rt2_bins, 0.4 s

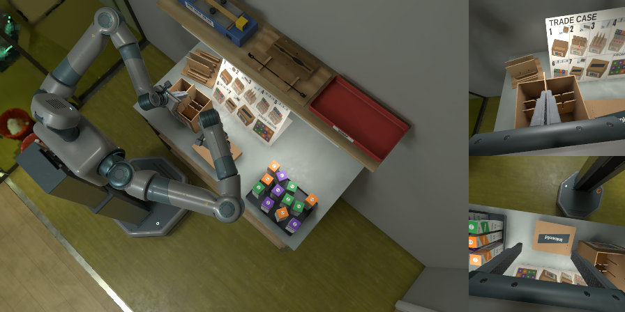R 443 -361 259, 0 0 -100, 0 100 0, 128. L 521 -71 219, 63 3 -78, 4 -100 0, 2. Base. Camera 181 -809 1723, 17 22 -96, 67 -74 -5

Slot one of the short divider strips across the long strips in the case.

0 128 128 128 128 128 128 0 129 129 111 128 128 128 255 128 128 128
